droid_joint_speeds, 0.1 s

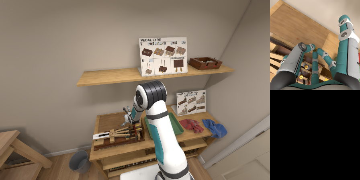R joints -11 36 125 0 -24 125, 632 113 1056, 68 13 -72, -24 -89 -39, 10, tips 0 -12 147, 94 -30 143, 8 11 146, -7 11 147, -93 -30 143. Torso joints 876. Base. Camera 28 169 1838, 79 -17 -59, -21 -98 0

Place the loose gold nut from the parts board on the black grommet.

[-0.12, -0.25, 0.37, 0.08, -0.06, -0.53, 1.00, 0.000, 0.000, 0.000, 0.000, 0.000, 0.000, 0.000, 0.000, 0.000, 0.000, 0.000, 0.000, 0.000, 0.000, 0.000, 0.001, 0.000, 0.000, 0.00]
